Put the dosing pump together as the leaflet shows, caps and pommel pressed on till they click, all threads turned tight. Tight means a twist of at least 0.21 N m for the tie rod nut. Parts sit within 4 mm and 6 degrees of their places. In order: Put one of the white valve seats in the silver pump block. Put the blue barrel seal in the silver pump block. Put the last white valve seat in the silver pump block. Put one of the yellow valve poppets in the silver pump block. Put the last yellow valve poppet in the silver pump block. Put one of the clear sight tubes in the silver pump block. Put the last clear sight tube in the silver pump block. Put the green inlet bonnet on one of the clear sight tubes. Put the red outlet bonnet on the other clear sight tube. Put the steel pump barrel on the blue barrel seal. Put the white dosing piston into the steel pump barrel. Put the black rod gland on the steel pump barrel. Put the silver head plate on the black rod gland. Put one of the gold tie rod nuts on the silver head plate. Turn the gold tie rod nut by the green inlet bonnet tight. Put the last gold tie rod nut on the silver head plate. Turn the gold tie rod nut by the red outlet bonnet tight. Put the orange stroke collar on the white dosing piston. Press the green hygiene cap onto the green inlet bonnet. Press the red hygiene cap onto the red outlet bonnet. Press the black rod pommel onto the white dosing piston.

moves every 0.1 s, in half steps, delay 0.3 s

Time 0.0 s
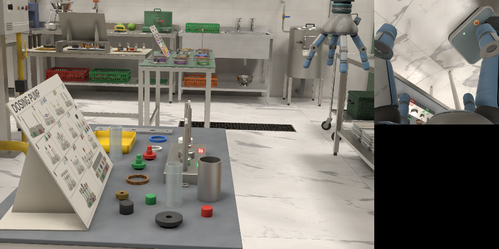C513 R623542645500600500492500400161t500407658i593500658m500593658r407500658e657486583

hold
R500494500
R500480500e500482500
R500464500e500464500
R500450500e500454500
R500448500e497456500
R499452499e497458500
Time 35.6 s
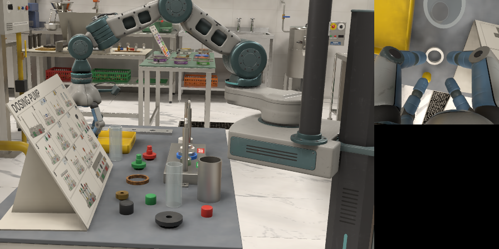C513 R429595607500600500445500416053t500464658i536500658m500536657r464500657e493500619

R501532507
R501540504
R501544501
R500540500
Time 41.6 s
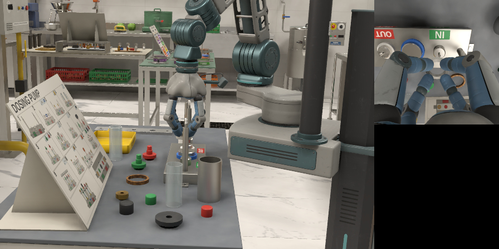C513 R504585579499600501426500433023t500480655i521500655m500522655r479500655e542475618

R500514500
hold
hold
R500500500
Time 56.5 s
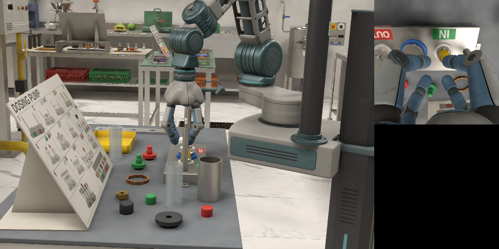C513 R499587586499600498425498434034t500474657i526500658m500526657r474500658e542475622

R442506587
R443508589499500501500
R443508586497500500500
R443508586
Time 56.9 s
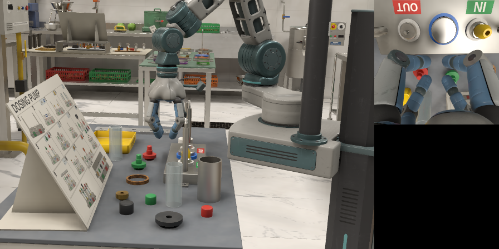C513 R487588604500600497425499433034t500474657i526500658m500526657r474500658e537477627

R442506587500500500500
R442506587499500501500e468528536
R443508586
R445508587499500501500
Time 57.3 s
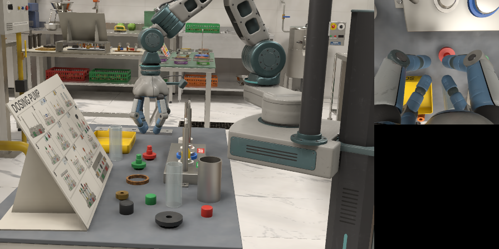C513 R474590623501600496426498433034t500474657i526500658m500526657r474500658e530480633

R441508586
R442508587499500499500
R445508587
R443508586499500501500
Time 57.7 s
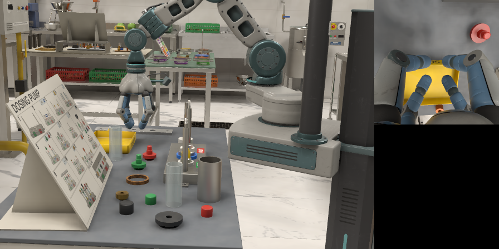C513 R462592641501600494426497433034t500474657i526500658m500526657r474500658e521487642

R443506583499500501500
R446506580
R451508573
R458506561499500501500
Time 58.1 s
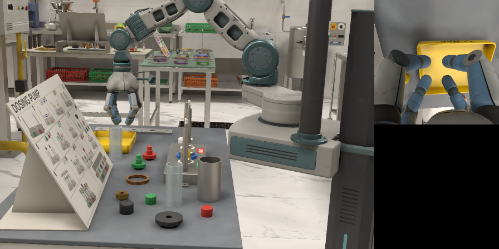C513 R450593660502600492426496433034t500474657i526500658m500526657r474500658e511495650

R467504550
R476502536
R484502524
R493502512
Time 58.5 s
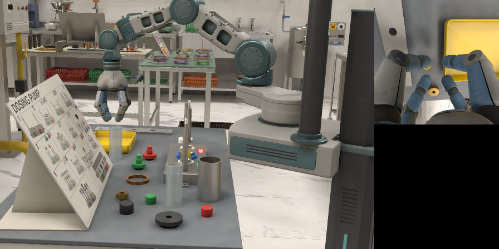C513 R441594674502600491426496433034t500474657i526500658m500526657r474500658e503504657

hold
R499498501
hold
R500500500
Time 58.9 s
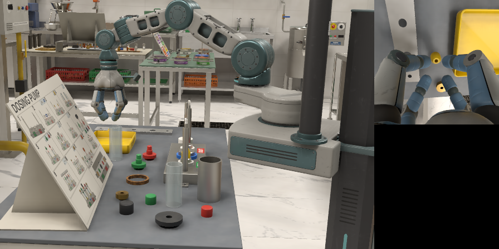C513 R439595677502600491426495433034t500474657i526500658m500526657r474500658e501507658

R499510499
R500520497
R500532497
R501540499
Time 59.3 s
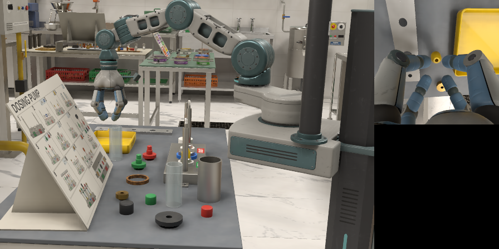C513 R439595677502600491426495433034t500474657i526500658m500526657r474500658e501507658

R502542496501502499500
R502538496e497522500
R502530496
R501520501
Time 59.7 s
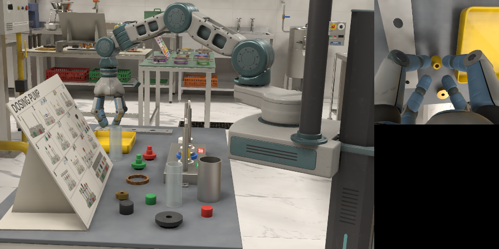C513 R439603676502600491426496433034t500474657i526500658m500526657r474500658e499510658

R500510500
hold
hold
Rt500505500i495500500m500496500r505500500
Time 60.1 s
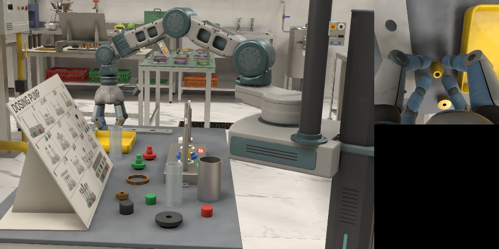C513 R439608676502600492425496434034t500474657i526500658m500526657r474500658e499513658

hold
Rt500505500i495500500m500496500r505500500
Rt500505500i495500500m500496500r505500500
Rt500505500i495500500m500496500r505500500
Rt500505500i495500500m500496500r506500500
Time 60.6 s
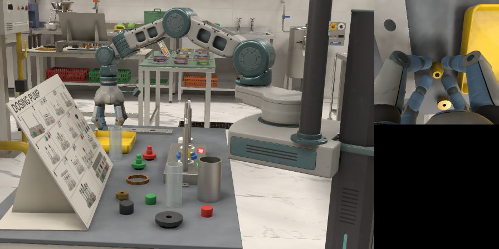C513 R439608676502600492425496434027t500478657i523500658m500523657r477500658e499513658

Rt500501499i497500498m500499499r503500498
Rt500504497i493500496m500494497r507500496
Rt500507496i488500494m500489495r512500494
Rt500508496i487500493m500488494r513500493
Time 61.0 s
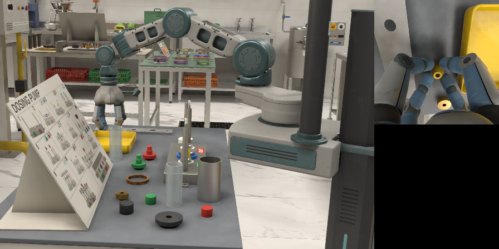C513 R439608676502600492425496434021t500481658i520500659m500521658r480500659e499513658

Ri488500494r513500494
Rm500489495
hold
hold
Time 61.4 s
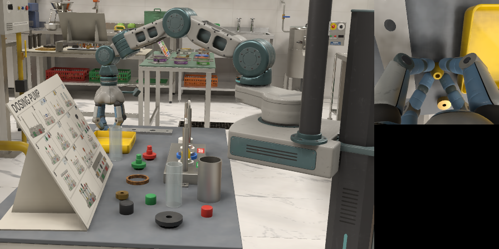C513 R439608676502600492425496434019t500482657i519500657m500520657r481500657e499513658

R500488500
R500472497
R507458488
R518452472
R533454450
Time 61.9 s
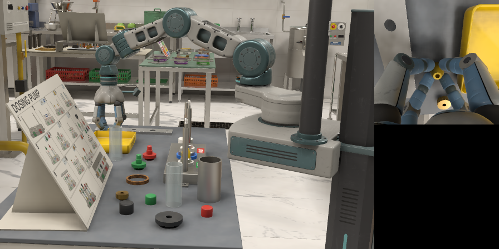C513 R439606676502600492425496434019t500482657i519500657m500520657r481500657e499511658

R546458429
R552460415
R555460413
R555460413
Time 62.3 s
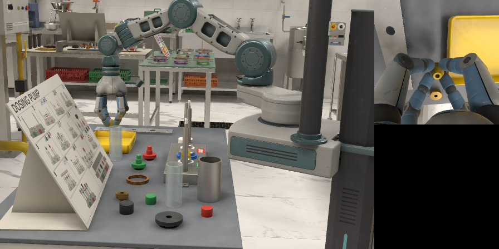C513 R444597668502600492425496434019t500482657i519500657m500520657r481500657e507500653

R555458413
R557458411
R557458411
R557458411
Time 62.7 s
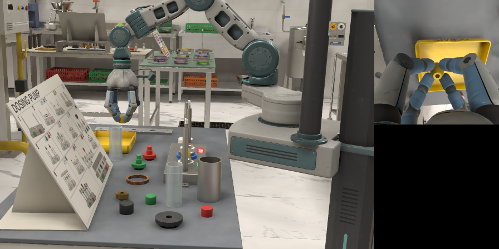C513 R455588649502600492425496434019t500482657i519500657m500520657r481500657e519487644

R555460413
R558460413
R564462416
R577468430
